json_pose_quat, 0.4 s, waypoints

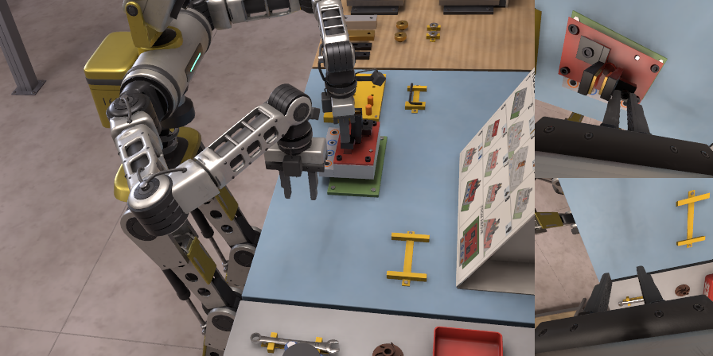R 394 -280 1079, 0 0 -100, 100 1 0, 40. L 438 2 1004, 1 0 -100, 20 -98 0, 12. Base. Camera 670 -1291 2017, -24 72 -65, 97 22 -12
{"right": {"position": [0.394, -0.280, 1.079], "rotation": [0.000, 0.705, 0.709, 0.001], "gripper": 0.040}, "left": {"position": [0.438, 0.002, 1.004], "rotation": [0.002, -0.995, -0.101, -0.004], "gripper": 0.012}, "base": [0.000, 0.000, 0.000]}

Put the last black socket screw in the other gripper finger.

{"right": {"position": [0.395, -0.280, 1.079]}, "left": {"position": [0.442, -0.002, 1.003], "rotation": [0.004, -0.840, -0.543, -0.002], "gripper": 0.027}}
